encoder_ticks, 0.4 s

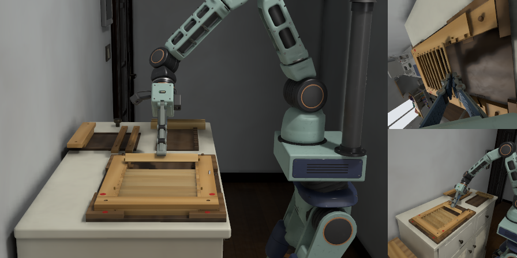R joints -12 21 -7 115 55 55 -32, 455 223 59, 0 65 -76, 0 -76 -65, 4. Torso joints 409. Base. Camera 389 1626 480, -1 -97 -25, -100 1 1
1911,2283,1964,3361,2677,2679,1680,4,409,0,0,2048

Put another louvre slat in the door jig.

1909,2287,1971,3374,2697,2655,1663,0,409,0,0,2048
